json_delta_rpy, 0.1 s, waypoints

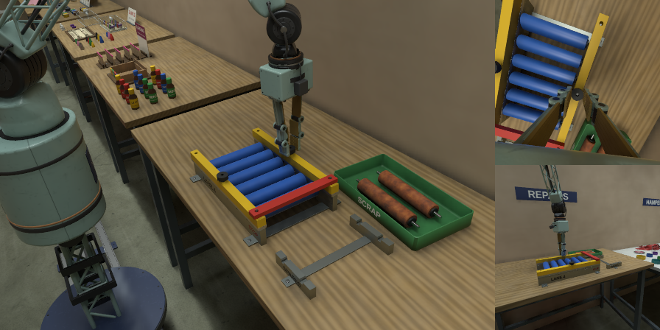R 641 -430 112, 0 0 -100, 98 18 0, 30. Base. Camera 71 -1301 715, 37 76 -54, 86 -49 -10

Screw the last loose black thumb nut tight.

{"arm": {"position": {"x": 0.3, "y": -0.2, "z": 0.5}, "rotation": {"roll": 0.0, "pitch": 0.0, "yaw": -28.5}, "grip": 0.00}, "base": {"forward": 0.0, "left": -0.3, "turn_left": 0.0}}
